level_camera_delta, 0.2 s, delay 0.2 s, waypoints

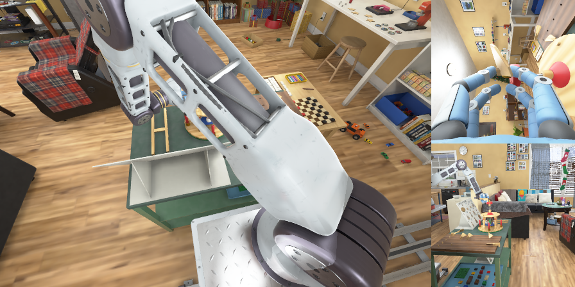R -71 406 574, 73 4 68, -2 100 -4, 17, tips 19 -18 146, 18 16 146, -18 12 145, -18 -12 145. Base. Camera 703, 0 82 57, 100 0 0

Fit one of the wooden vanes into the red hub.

R501507501500500500485t500504499i499495498m500500500r500500500 B500500500
